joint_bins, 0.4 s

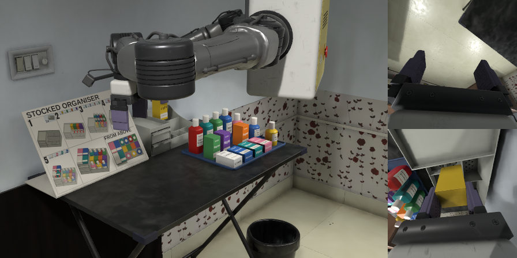R joints 80 52 -104 77 88 -67 -41, 572 -404 940, 0 0 -100, 92 -38 0, 47. L joints 98 81 -101 138 89 -87 57, 330 342 1109, 0 0 -100, 0 -100 0, 94. Torso joints 434. Base. Camera -176 1343 1467, 31 -89 -33, -95 -32 -1

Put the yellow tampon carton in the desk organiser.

124 125 129 124 127 131 127 119 128 128 128 128 128 128 128 255 128 128 128 128
